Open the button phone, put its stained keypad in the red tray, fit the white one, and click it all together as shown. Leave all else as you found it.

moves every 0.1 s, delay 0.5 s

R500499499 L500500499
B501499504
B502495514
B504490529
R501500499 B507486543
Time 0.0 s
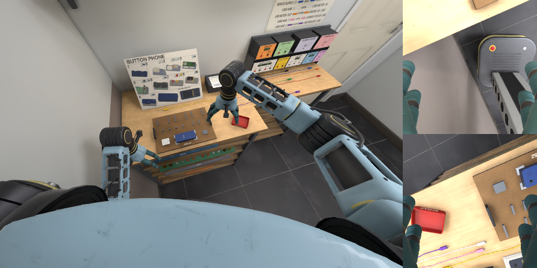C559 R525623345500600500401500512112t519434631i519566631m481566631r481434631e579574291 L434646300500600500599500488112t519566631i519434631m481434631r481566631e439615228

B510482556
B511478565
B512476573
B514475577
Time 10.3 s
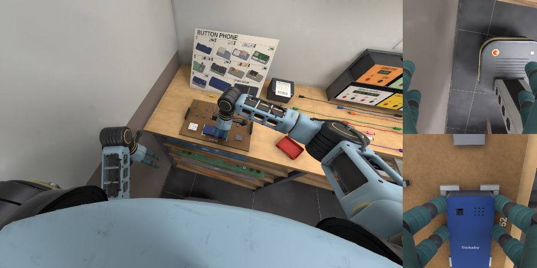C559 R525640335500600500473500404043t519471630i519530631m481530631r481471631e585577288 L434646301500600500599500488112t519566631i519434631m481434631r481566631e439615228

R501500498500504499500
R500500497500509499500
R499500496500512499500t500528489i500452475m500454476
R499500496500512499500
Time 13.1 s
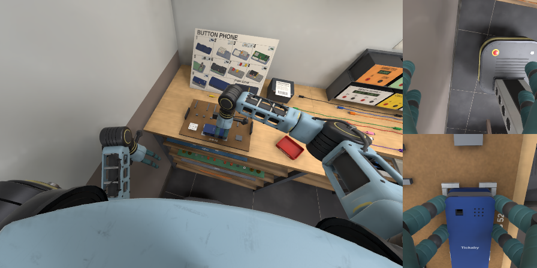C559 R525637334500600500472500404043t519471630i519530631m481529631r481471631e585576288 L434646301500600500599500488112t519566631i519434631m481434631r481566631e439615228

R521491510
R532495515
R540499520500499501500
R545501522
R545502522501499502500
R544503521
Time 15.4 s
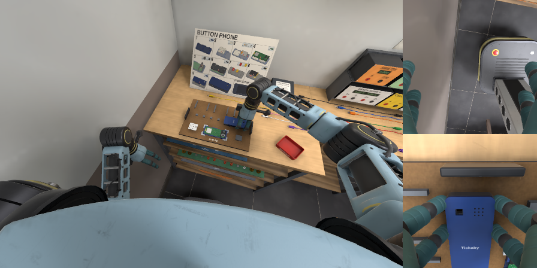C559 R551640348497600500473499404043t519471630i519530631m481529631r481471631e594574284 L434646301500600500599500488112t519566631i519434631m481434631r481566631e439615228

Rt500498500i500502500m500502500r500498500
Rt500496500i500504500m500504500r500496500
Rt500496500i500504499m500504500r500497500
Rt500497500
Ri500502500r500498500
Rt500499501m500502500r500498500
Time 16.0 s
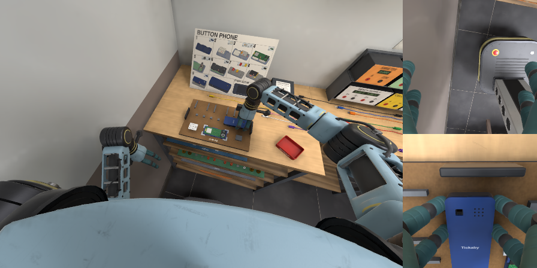C559 R551640348497600500473499404044t519470630i519530631m481530631r481470631e594574284 L434646301500600500599500488112t519566631i519434631m481434631r481566631e439615228

R500496499
R500491499t500499501
R500485499e503492502
R500483499e504491502
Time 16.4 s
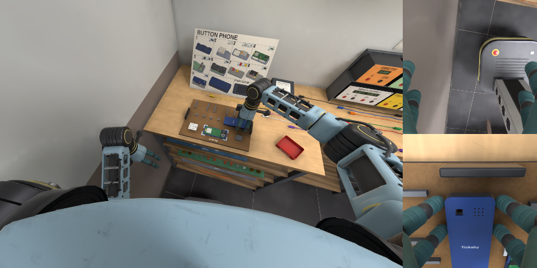C559 R551640348497600500473499404054t519465630i519535631m481534631r481466631e594574284 L434646301500600500599500488112t519566631i519434631m481434631r481566631e439615228

R499483499
R500484499
R500487499
hold
R500496499
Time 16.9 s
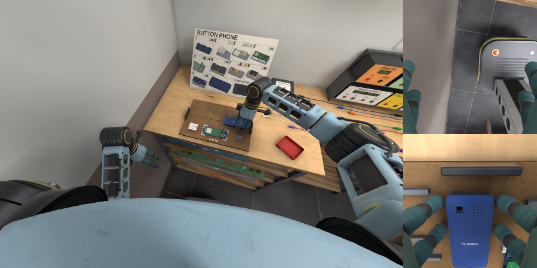C559 R551638348497600500473499404056t519464631i519536631m481536631r481465631e594573284 L434646301500600500599500488112t519566631i519434631m481434631r481566631e439615228

R500498499
hold
hold
Ri500501500
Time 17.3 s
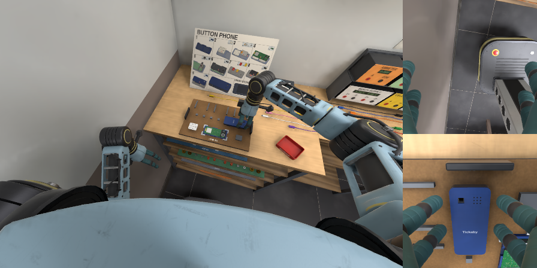C559 R551633348497600500473500404056t519464631i519536631m481536631r481465631e596571284 L434646301500600500599500488112t519566631i519434631m481434631r481566631e439615228

Rt500496501i500505501m500505501r500495501
Rt500486502i500514502m500514502r500485502
Rt500479501i500524501m500524501r500476501
Rt500475499i500526499m500526499r500474499
Rt500482498
hold
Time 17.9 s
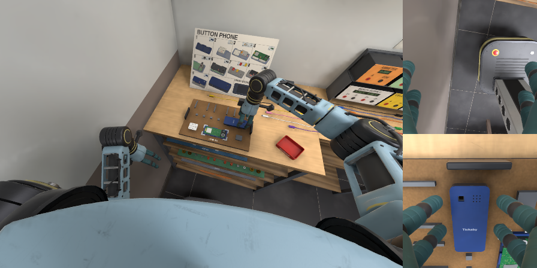C559 R551632348497600500473499404056t519464631i519536631m481536631r481464631e596570284 L434646301500600500599500488112t519566631i519434631m481434631r481566631e439615228

Rr500495499
hold
R498499498t500505500i500494500m500494500r500507500
R490500495501500501500t500512500i500488500m500488500r500513500
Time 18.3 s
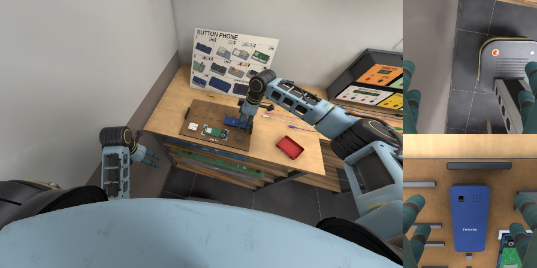C559 R551632348497600500473499404102t519441632i519559633m481559632r481441632e596570284 L434646301500600500599500488112t519566631i519434631m481434631r481566631e439615228

R479500491501500503500t500512500m500488500
R466501487502500505500t500511500i500489500m500489500r500512500
R456501483502500506500t500511500i500489500m500489500r500512500
R450502481502500507500t500511495i500489497m500489496r500512494
R448502480502501507500t500511491i500489493m500489492r500512489
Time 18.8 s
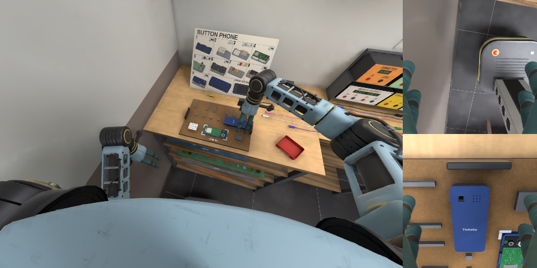C559 R551632348497600500473499404112t519435631i519565631m481565631r481435631e596570284 L434646301500600500599500488112t519566631i519434631m481434631r481566631e439615228

R448506480502501508500t500516483i500487486m500486485r500517482
R451510482503501509500t500515484i500484483m500485483r500515484
R459515486503500509500t500512487i500487485m500487486r500512488
R469518490502500508500t500504495i500490489m500491490r500504495
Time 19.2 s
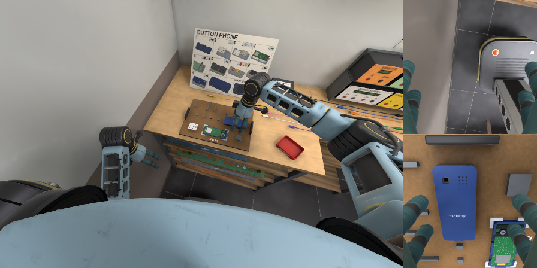C559 R542632345493600502473500404085t519450631i519551631m481551631r481450631e594572284 L434646301500600500599500488112t519566631i519434631m481434631r481566631e439615228

R482514494501500506500t500502497i500497495m500496496r500502497
Ri500498497m500498497r500501498
R497503498t500504498i500496499m500496499r500505498
Rt500501500i500499500m500499500r500501500
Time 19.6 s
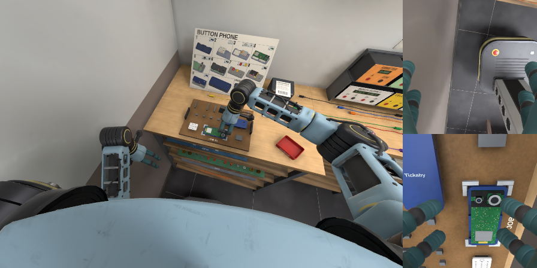C559 R526634339485599505472500404051t519468617i519535621m481535620r481468617e591576285 L434646301500600500599500488112t519566631i519434631m481434631r481566631e439615228

Rr500500499
R500499499t500499500i500501500m500501500r500499500
R500501499t500499500i500501500m500501500r500499500
R501505499
